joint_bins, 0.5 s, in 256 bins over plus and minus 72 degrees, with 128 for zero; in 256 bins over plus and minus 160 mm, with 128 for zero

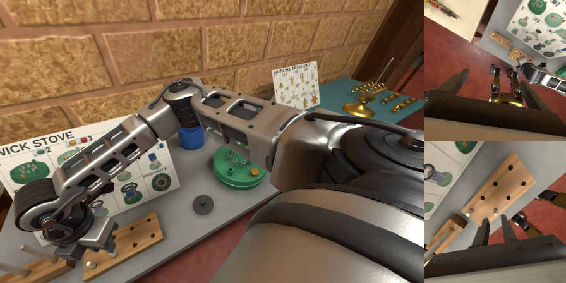R joints 85 8 -105 94 -97 74 137, 375 31 94, 0 0 -100, -76 -65 0, 26. L joints 137 44 -105 95 125 -105 52, 393 209 456, 0 1 -100, 0 -100 -1, 110. Torso joints 441. Base. Head -46 41. Camera 99 -60 542, 52 -54 -66, -72 -70 0

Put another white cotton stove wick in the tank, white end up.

124 127 125 125 125 125 128 59 128 128 128 128 128 128 128 255 128 128 128 128 128 128
